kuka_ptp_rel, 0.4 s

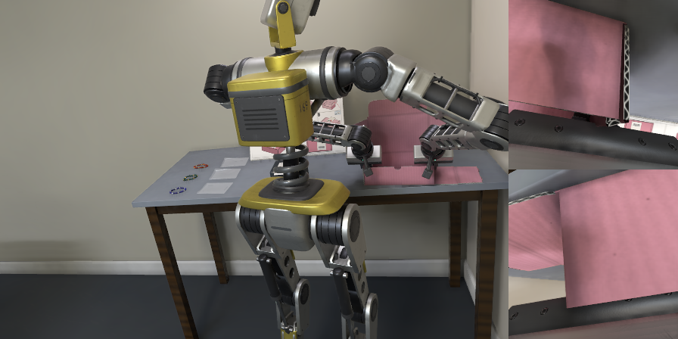R joints 1 61 -38 113 13 -38 51, 429 -289 24, 69 12 -71, -17 98 0, 2. L joints 50 -5 -99 86 12 -96 107, 388 -83 24, 63 12 -76, -18 98 0, 10. Torso joints 469. Base. Camera -883 -475 571, 77 53 -35, 50 -85 -17

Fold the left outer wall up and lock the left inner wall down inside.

R: PTP_REL {A1 -0.07, A2 -0.15, A3 0.00, A4 -0.08, A5 -0.20, A6 0.01, A7 0.01}
R: GRIP(0.0)
L: PTP_REL {A1 0.77, A2 -1.01, A3 0.87, A4 -0.37, A5 2.28, A6 -2.31, A7 -2.26}
L: GRIP(8.6)
SET_torso({t1 1.1})
